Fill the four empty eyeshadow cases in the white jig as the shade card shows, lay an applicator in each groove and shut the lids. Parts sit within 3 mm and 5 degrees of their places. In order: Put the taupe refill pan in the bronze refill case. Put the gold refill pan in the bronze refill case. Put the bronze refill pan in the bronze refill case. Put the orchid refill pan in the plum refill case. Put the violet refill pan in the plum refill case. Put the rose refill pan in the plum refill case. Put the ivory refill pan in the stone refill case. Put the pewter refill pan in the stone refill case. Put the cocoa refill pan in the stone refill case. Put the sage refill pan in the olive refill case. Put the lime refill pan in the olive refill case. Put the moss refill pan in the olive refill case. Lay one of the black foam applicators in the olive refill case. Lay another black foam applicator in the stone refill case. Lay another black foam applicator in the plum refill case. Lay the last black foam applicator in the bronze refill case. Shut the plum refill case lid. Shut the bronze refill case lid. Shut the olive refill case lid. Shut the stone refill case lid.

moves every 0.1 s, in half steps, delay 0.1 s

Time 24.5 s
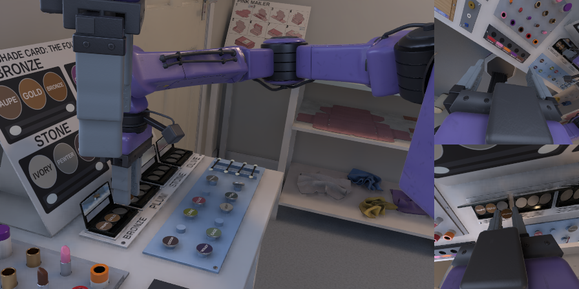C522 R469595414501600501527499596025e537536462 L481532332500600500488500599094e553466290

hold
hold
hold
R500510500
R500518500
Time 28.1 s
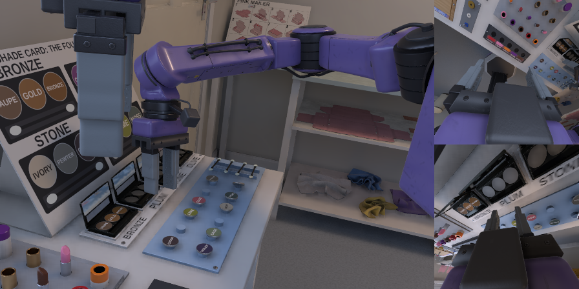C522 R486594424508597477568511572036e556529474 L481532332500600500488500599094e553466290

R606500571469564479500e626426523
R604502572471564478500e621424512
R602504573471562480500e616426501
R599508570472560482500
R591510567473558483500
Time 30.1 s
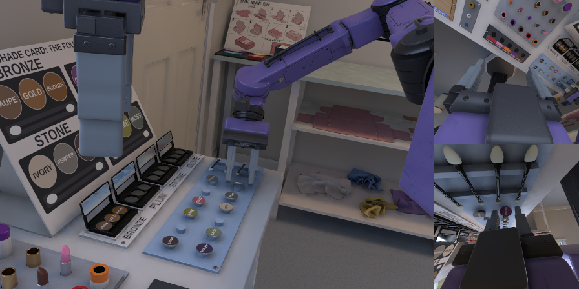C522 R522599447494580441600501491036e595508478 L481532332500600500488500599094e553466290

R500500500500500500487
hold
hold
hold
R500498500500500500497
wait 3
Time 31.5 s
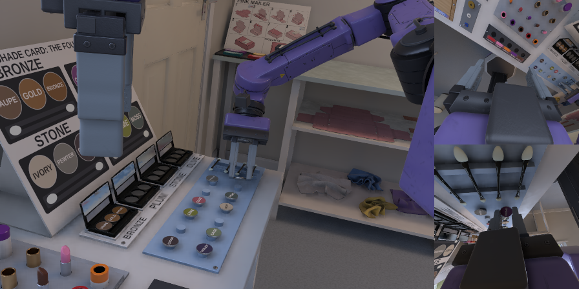C522 R522597449494583445600501491025e597506477 L481532332500600500488500599094e553466290

R498488477561492495500
R498502475566492495500
R497512484564492496500
R498514495558494498500
R496510502539496500500
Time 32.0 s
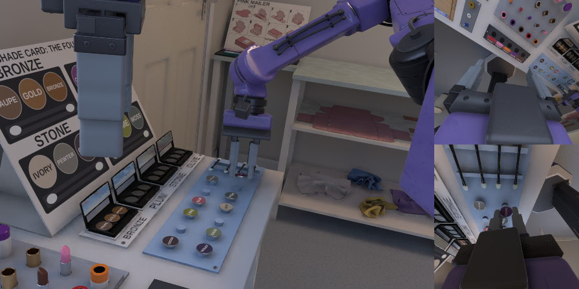C522 R523595446500598483600499496025e593500476 L481532332500600500487500599094e553466290

R499504503522498501500
hold
hold
R500500500
hold
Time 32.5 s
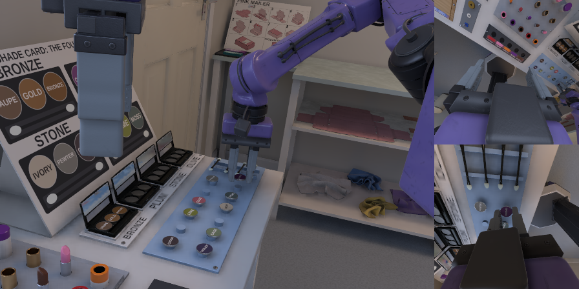C522 R522596446500600501600500498025e589500476 L481531332500600500488500599094e553466290

R498506496
R500516491
R499522487
R500520491
R500514496
hold
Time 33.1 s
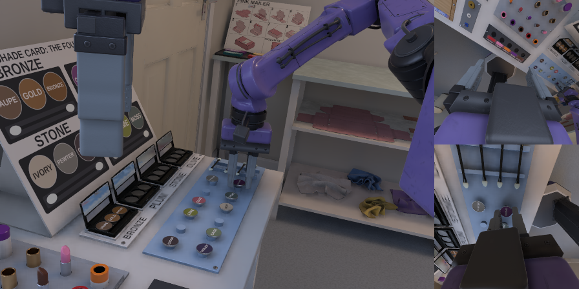C522 R522599444500600500600500498025e587502477 L481532332500600500488500599094e553466290

hold
hold
hold
hold
R499500498500500500507
hold
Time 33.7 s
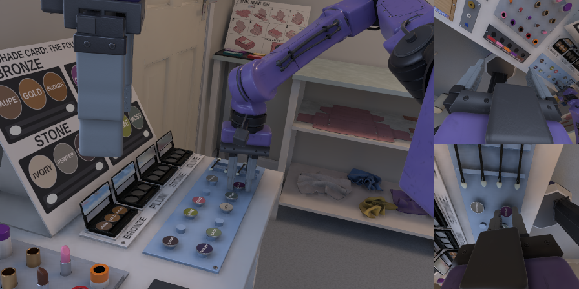C522 R522600444500600500600500498026e586502477 L481532332500600500488500599094e553466290

hold
hold
R500496500500486500504
R500494500500462500500
R500488500500436500500
R501482502500418500500e510492498
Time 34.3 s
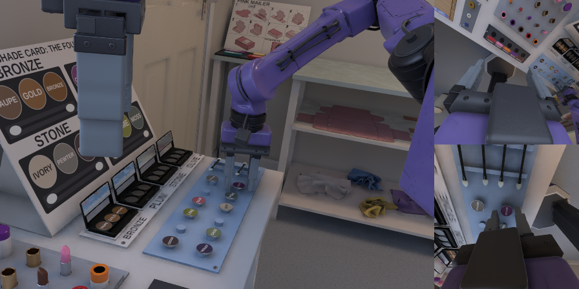C522 R522600444500600500600500505036e587503477 L481532332500600500488500599094e553466290

R501474502500408500500
R501470506500402500500
R501476506500400500500
R501492508500400500500
R501506506499404498500
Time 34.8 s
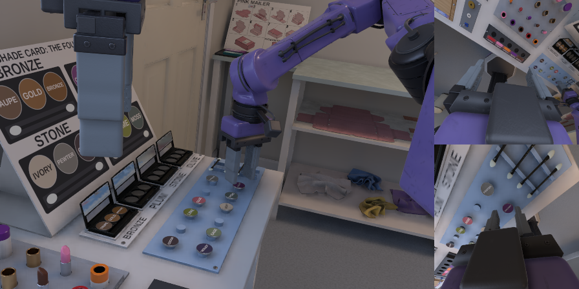C522 R522595445500600500577500564036e590501477 L481532332500600500488500599094e553466290

R500512504499410498500
R499510503500430500500
R501504502500456500500
hold
hold
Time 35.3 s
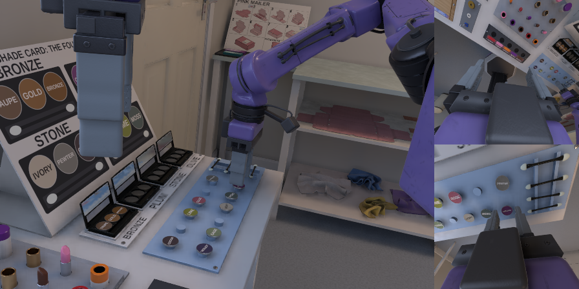C522 R522596446500600500530500595036e590504477 L481532332500600500488500599094e553466290

R500500500
hold
R500502500
R500512500
R500522500
R500522500
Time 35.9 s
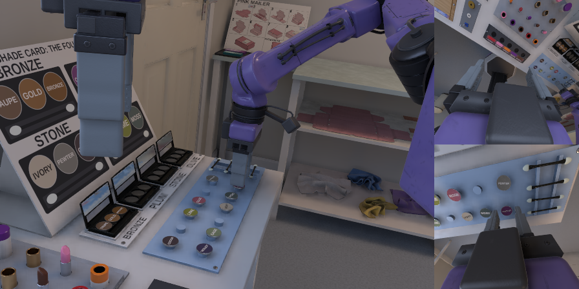C522 R522597446500600500527500596036e590504477 L481531332500600500488500599094e553466290

R500516500
R502508499
hold
hold
R500500500500500500487
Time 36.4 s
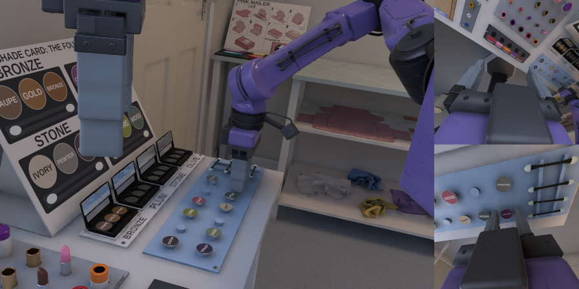C522 R522600446500600500527500596036e589505478 L481531332500600500488500599094e553466290

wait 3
R500500500500500500497
hold
hold
R491488495
R481476491e489500500
R454466479e467520506
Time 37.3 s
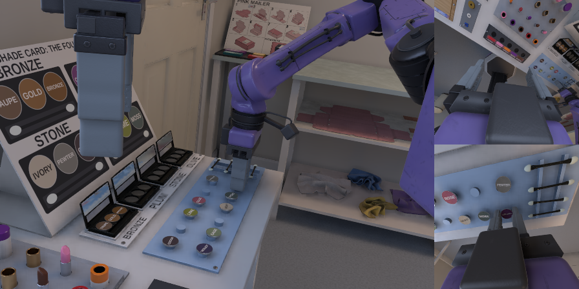C522 R522600446500600500527500596025e589505478 L481532332500600500488500599094e553466290

R426466467e440542509
R402472456
R389482451
R383488449
R383494447501502502500
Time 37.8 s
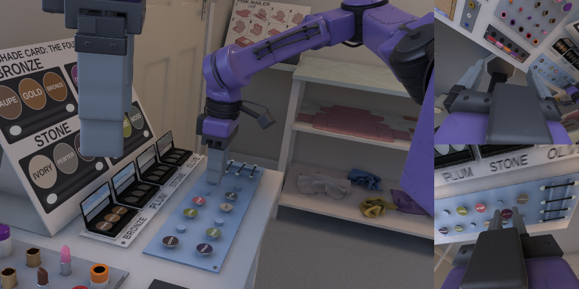C522 R507594440501600500527500596025e577515479 L481532332500600500488500599094e553466290

R383498447
R382502445
R385506448
R394512453
R416514463
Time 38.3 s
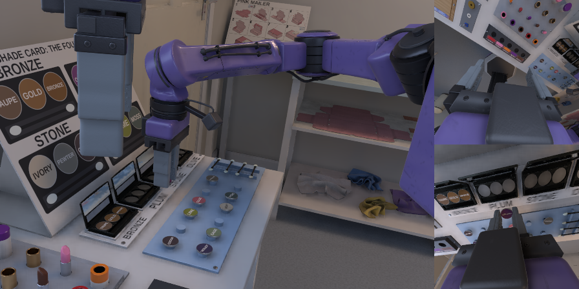C522 R483593429501600500528500596025e554534473 L481531332500600500488500599094e553466290

R443516475
R469512485
hold
hold
R498500501
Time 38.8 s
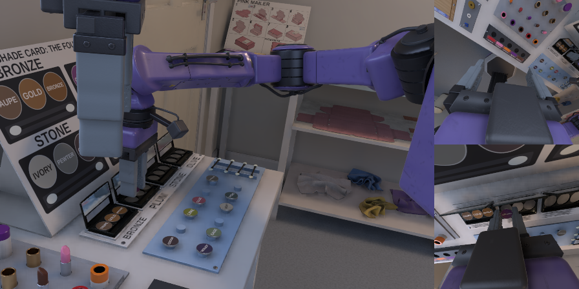C522 R471596424500600500528500596025e544540466 L481532332500600500488500599094e553466290

hold
hold
R500510500
R500518500
R502522499
R500518500
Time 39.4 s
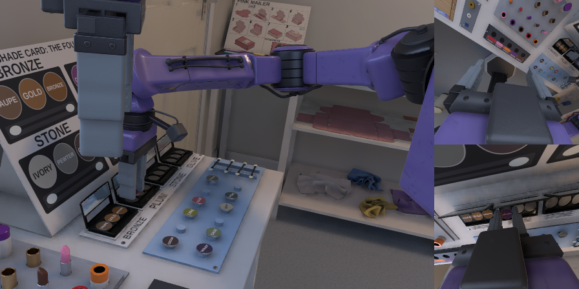C522 R471598424500600500528500596025e544540466 L481532332500600500488500599094e553466290

hold
R500506500
hold
hold
hold
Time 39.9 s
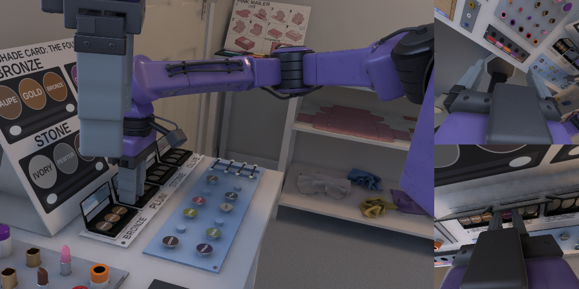C522 R471600424500600500528500596025e544541465 L481532332500600500488500599094e553466290

R502500499500500500507
hold
hold
R500498500
R500496500500500500504
R506486493500502500500
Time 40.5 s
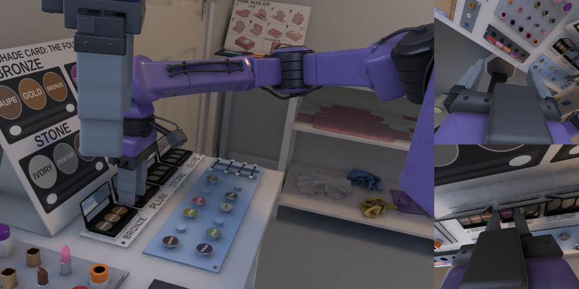C522 R471600424500600500528500596032e544541465 L481532332500600500488500599094e553466290

R517474484
R541466460500506500500e508492508
R564466437500508500500
R582474418500512500500
R592482407500512500500
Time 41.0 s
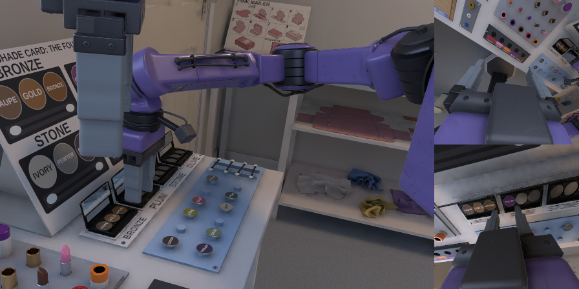C522 R476595419499600500531500595036e545539467 L481532332500600500488500599094e553466290

R597492403499514498500e499502498
R600500404499514498500e495510493
R596506405499514498500
R590512412499512498500
R571516429499508498500
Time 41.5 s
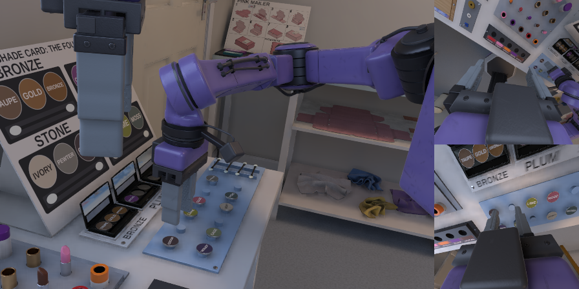C522 R495593399499600500540500592036e545539467 L481532332500600500488500599094e553466290

R551518451499506498500
R529514472
hold
hold
hold
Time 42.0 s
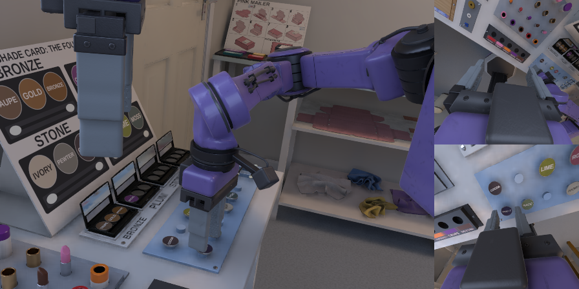C522 R506596389500600500544500590036e543541464 L481532332500600500488500599094e553466290

R500500500500500500500
hold
R500506500
R500516500
R502522499
R500520500
R500512500
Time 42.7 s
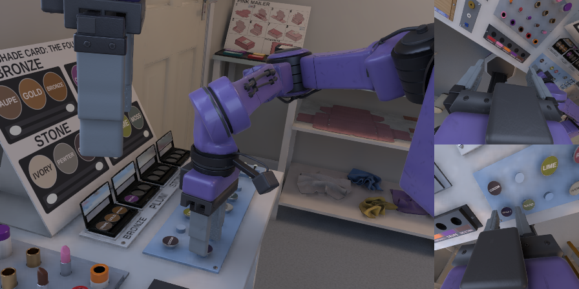C522 R506598389500600500544500590036e543542464 L481532332500600500488500599094e553466290

hold
hold
hold
R500500500500500500487
hold
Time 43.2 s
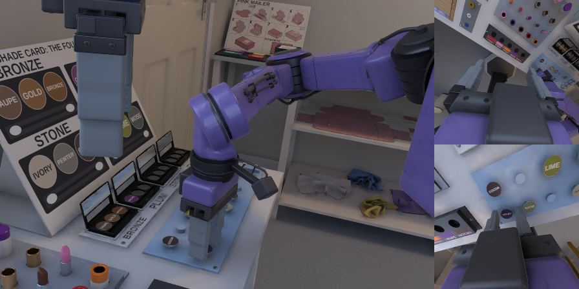C522 R506600389500600500544500590035e543543464 L481532332500600500488500599094e553466290

hold
hold
R500500500500500500497
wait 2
R492486508e503500503
R483472521
R461464550500496500500
R440464577500494500500
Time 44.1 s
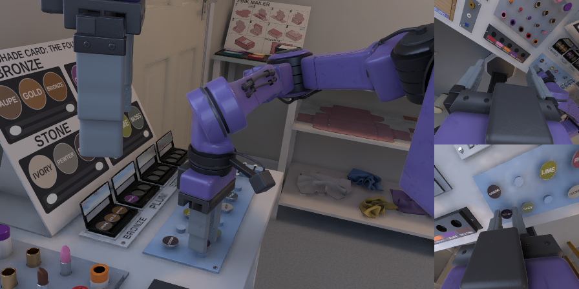C522 R504597391500600500544500590025e543542465 L481532332500600500488500599094e553466290

R423474597500490500500
R412482609500488500500e524480520
R410492612500486500500e519490513
R410498612500484500500e512496508
R413504610501486502500e503500501
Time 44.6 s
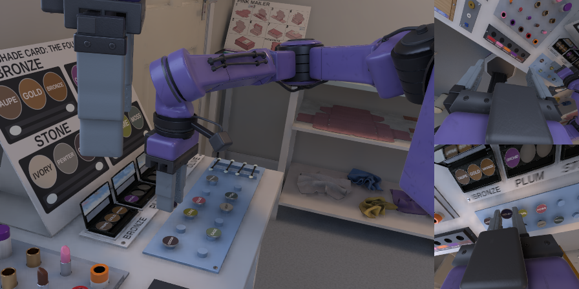C522 R488593411500600500537500593025e548537469 L481531332500600500488500599094e553466290

R417510604501486502500
R434516584503490501500
R452518560503492501500
R473514534
hold
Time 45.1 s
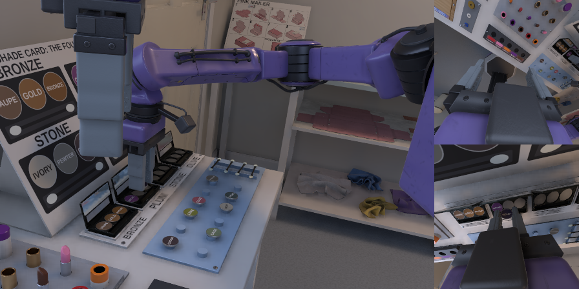C522 R474595429501600500529500596025e548538469 L481532332500600500488500599094e553466290

hold
hold
hold
R501508497
R501518497498498501500
R501522497
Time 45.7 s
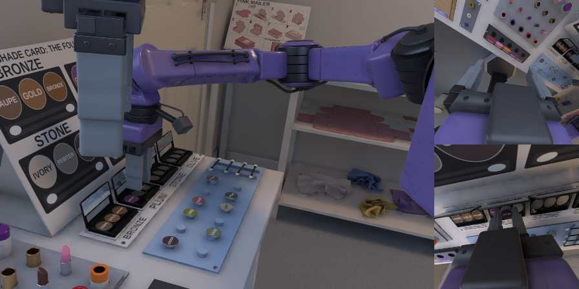C522 R473596430500600501528499596025e547538468 L481532332500600500488500599094e553466290

R500518500
R500512500500500500500
hold
hold
hold
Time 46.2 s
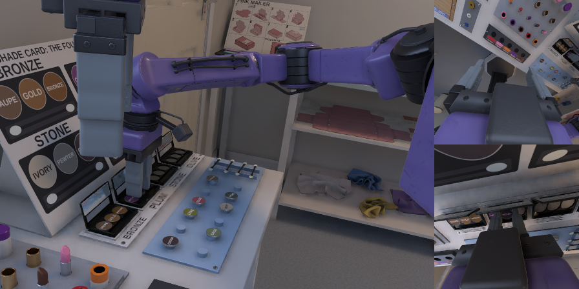C522 R473600430500600500527500596025e547539468 L481532332500600500488500599094e553466290

R500500500500500500507
hold
hold
hold
R502496499500500500504
R510482498
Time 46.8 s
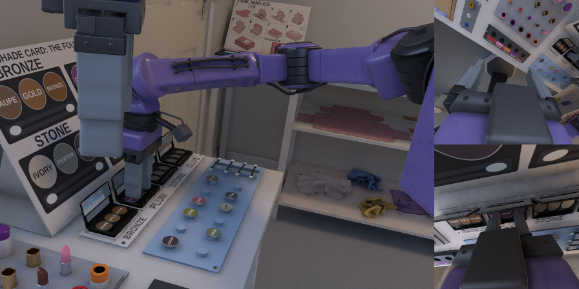C522 R473600430500600500528500596032e547539468 L481532332500600500488500599094e553466290

R525468498
R562460492
R600464489
R626480484500498500500
R633498485
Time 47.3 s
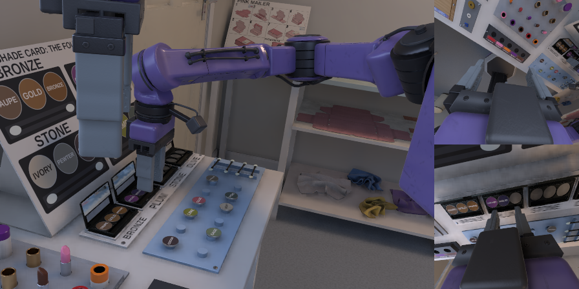C522 R478595429499600500527500596036e553534472 L481532332500600500488500599094e553466290

R612514486
R580520489
R545518493
R521510497
hold
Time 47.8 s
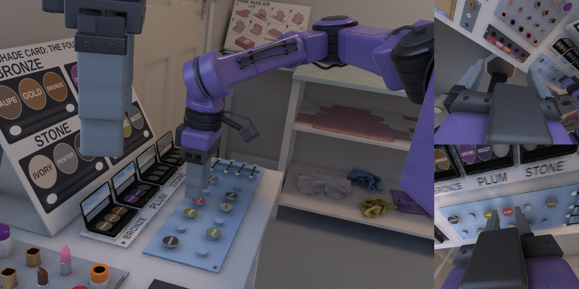C522 R501596427499600501527500596036e566525478 L481531332500600500487500599094e553466290

hold
hold
hold
R500512500
R500522500
R503524501
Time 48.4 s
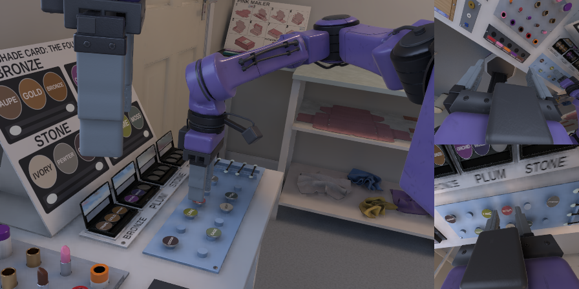C522 R502596427500600500527500596036e566525478 L481532332500600500488500599094e553466290

R500516500
R500508500
hold
hold
R500500500500498500487
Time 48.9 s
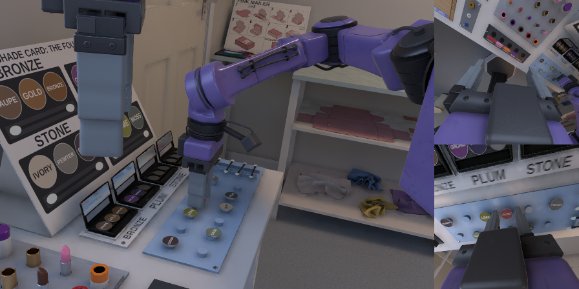C522 R502600427500600500527500596036e566526478 L481531332500600500488500599094e553466290

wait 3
R502500499500500500497
hold
hold
R500500500
hold
hold
R490484502
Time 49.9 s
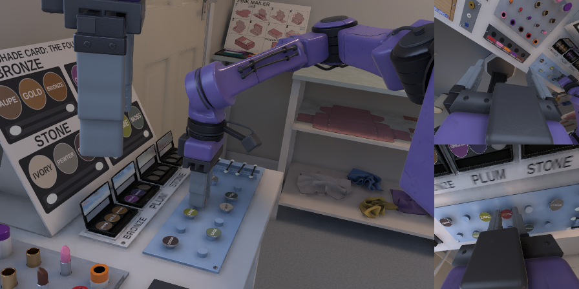C522 R502600427500600500526500597025e566525478 L481532332500600500488500599094e553466290

R475468509
R442458521500502500500
R408462534e455532483
R383478541e436548474
R377496543500502500500e428556466
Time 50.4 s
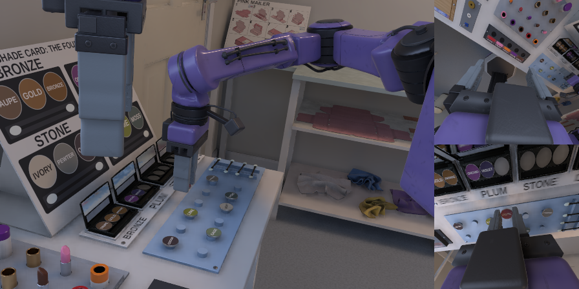C522 R492594430500600500527500596025e563527477 L481531332500600500488500599094e553466290

R398512536500502500500
R427518528
R461514515
R482508508
hold
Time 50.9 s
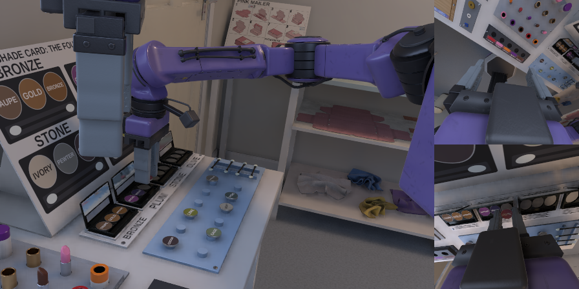C522 R475596437501600500527500596025e552536471 L481532332500600500488500599094e553466290

hold
hold
R500510500500502500500
R499518498
R499522498
R500518500
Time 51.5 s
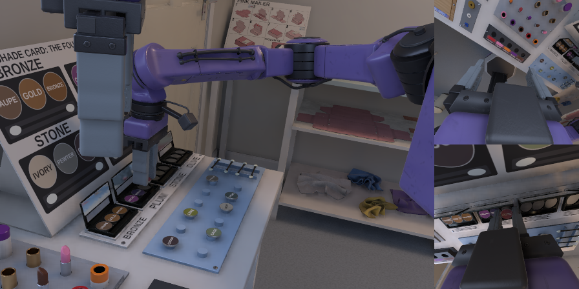C522 R475597437500600500528500596025e551536471 L481531332500600500488500599094e553466290

R500512500
hold
hold
hold
R500500500500500500507
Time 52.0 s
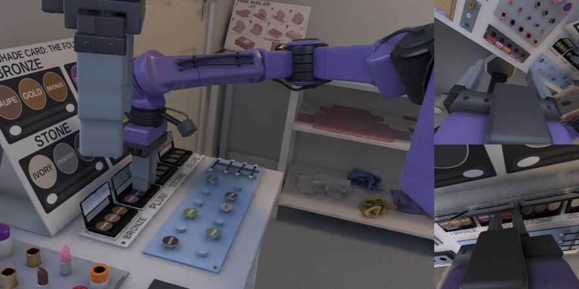C522 R475600437500600500528500596025e551537471 L481532332500600500488500599094e553466290

hold
hold
hold
R502498499500500500504
R507488497
R519476494500498500500
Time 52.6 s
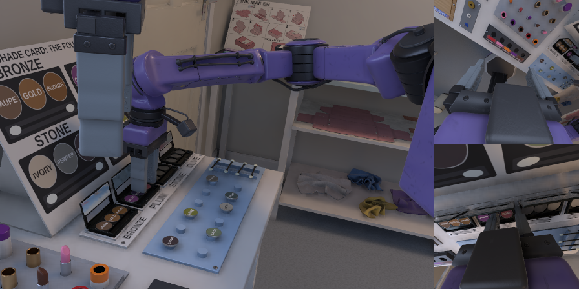C522 R475600437500600500528500596036e551537471 L481532332500600500488500599094e553466290

R544466485500494500500
R572464475500492500500
R597472466500488500500
R610482462500488500500
R618492461499486498500
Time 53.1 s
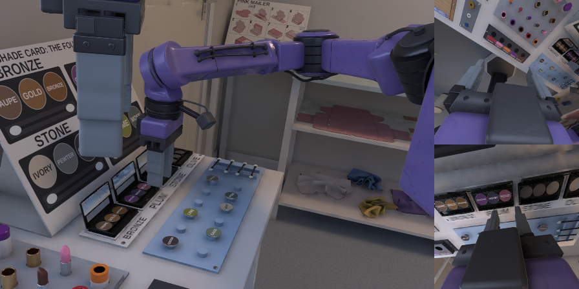C522 R484594433499600500524500597036e557531475 L481532332500600500488500599094e553466290

R620500460499486498500
R616506460499488498500
R606512464499490498500
R584516472499492498500
R559518480499494498500
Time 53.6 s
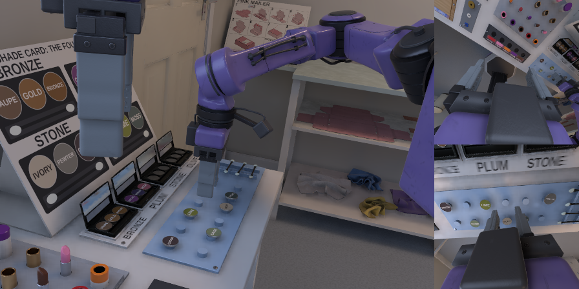C522 R508594425499600500516500599036e570522479 L481531332500600500488500599094e553466290

R532514488
R515508494
hold
hold
hold
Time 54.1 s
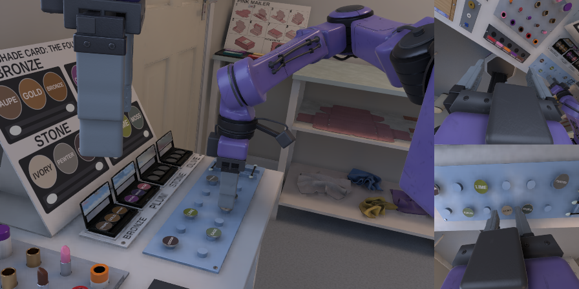C522 R515596423500600500513500599036e573520479 L481532332500600500488500599094e553466290

R500512500
R500522500500498500500
R500524500
R500516500
R500508500
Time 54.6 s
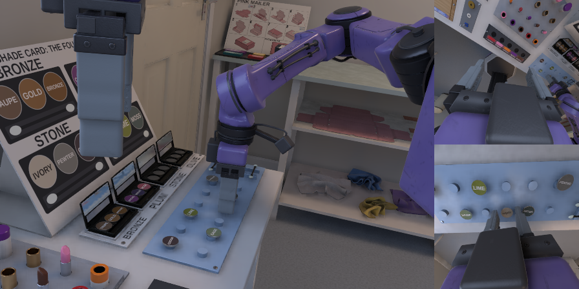C522 R515599423500600500512500599036e573520479 L481532332500600500488500599094e553466290

hold
hold
R500500500500500500487
hold
hold
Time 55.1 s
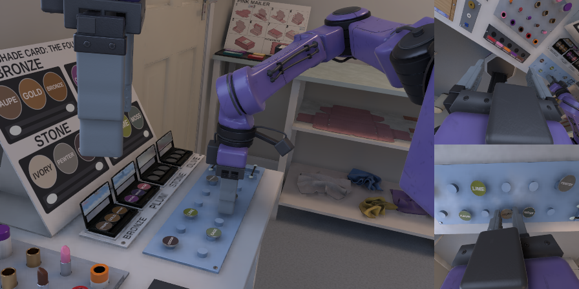C522 R515600423500600500512500599025e572521479 L481532332500600500488500599094e553466290

hold
R500500500500500500497
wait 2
R493488503
R483474512500502500500
R459464527500504500500
R434464544500506500500
R412472558500510500500
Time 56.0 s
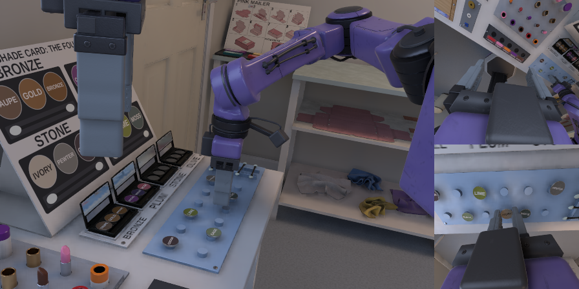C522 R511596425500600500514500599025e573520479 L481531332500600500488500599094e553466290

R400482566500512500500
R395490570500514500500
R394496571502514499500
R396504568503514501500e448542481
R403512563501512502500e450546481
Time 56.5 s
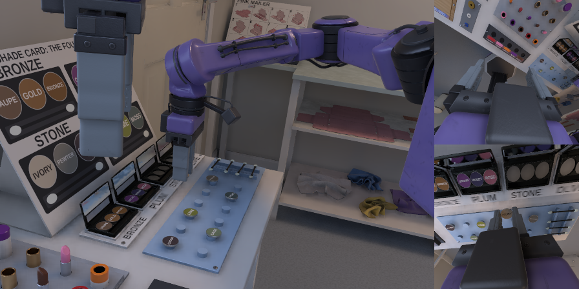C522 R491593439501600500522500598025e565525478 L481531332500600500488500599094e553466290

R426518550501510502500e460538483
R448518536501508502500
R471512519
R488506507
hold
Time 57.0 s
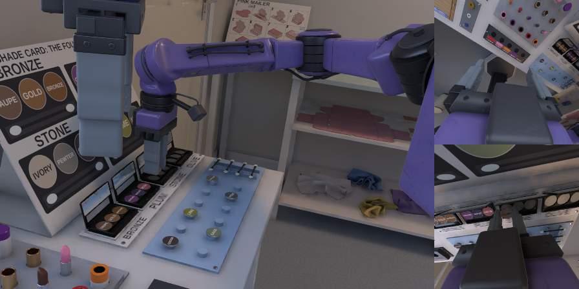C522 R478596448500600500528500596025e557532474 L481532332500600500488500599094e553466290

hold
R500510500500498500500
R500518500
R500522500500498500500
R500518500
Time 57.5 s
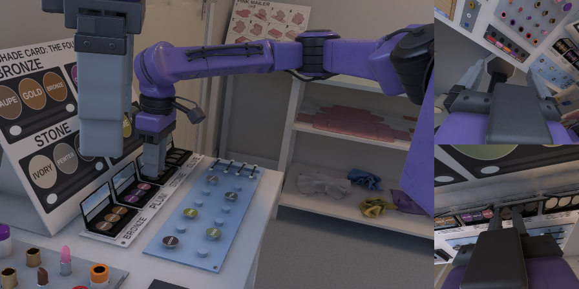C522 R478598448500600500527500596025e557532474 L481532332500600500488500599094e553466290

R500512500
hold
hold
hold
R500500500500500500507
hold
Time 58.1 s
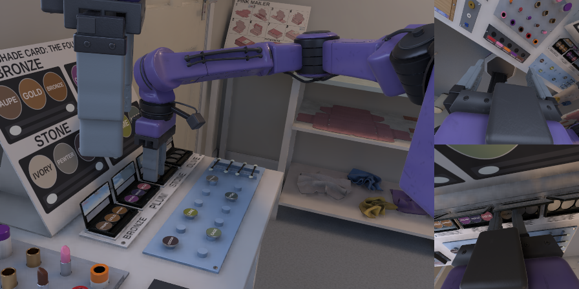C522 R478600448500600500527500596025e557533474 L481532332500600500488500599094e553466290

hold
hold
R502496499500500500504
R512482501500502500500
R528468503500506500500
